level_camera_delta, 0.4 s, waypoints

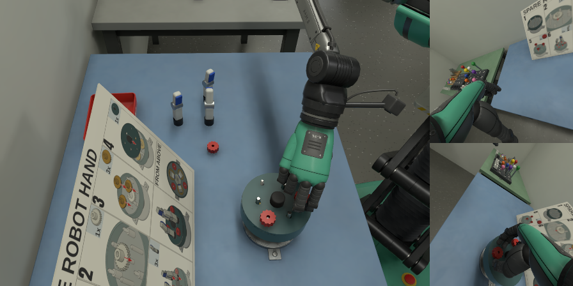R 172 570 344, -1 100 1, -29 1 -96, 32, tips 15 23 124, 24 70 126, 6 70 125, -10 41 64, -21 39 58. L 342 445 76, 0 100 0, 75 0 66, 96, tips 15 12 123, 21 -106 124, 4 -106 125, -12 -107 122, -28 -104 102. Base. Camera 686, 2 78 62, 100 -2 0

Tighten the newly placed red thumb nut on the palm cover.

R497501500500426499499t500499500i501500500m500500500r500499501l500500502 L500500500 B500500500
